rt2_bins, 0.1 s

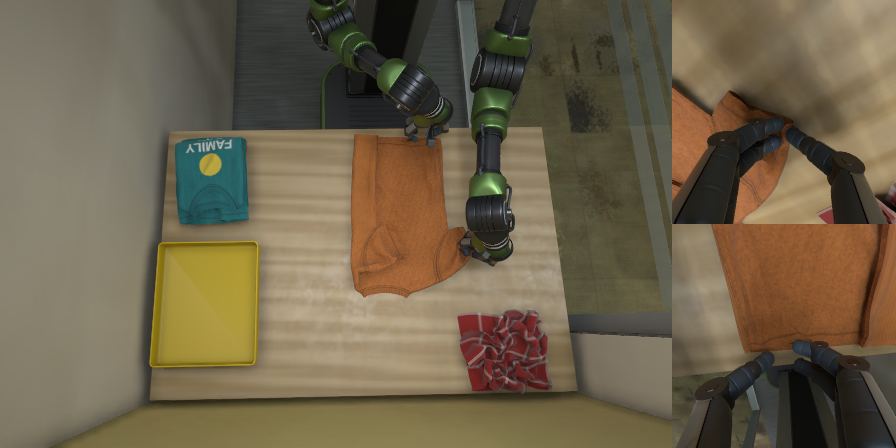R 386 39 65, 0 0 -100, -3 -100 0, 20, tips 0 -19 146, 12 18 146, -12 18 147. L 690 161 16, -1 -6 -100, 65 75 -5, 3, tips 0 11 144, 12 -9 145, -12 -10 145. Base. Camera 859 -205 1093, -22 1 -97, 1 100 1

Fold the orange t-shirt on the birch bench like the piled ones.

0 128 128 128 128 128 128 214 128 128 128 128 128 128 128 128 128 128 128 128 128 128 128 242 128 129 128 128 128 128 128 128 128 128 128 128
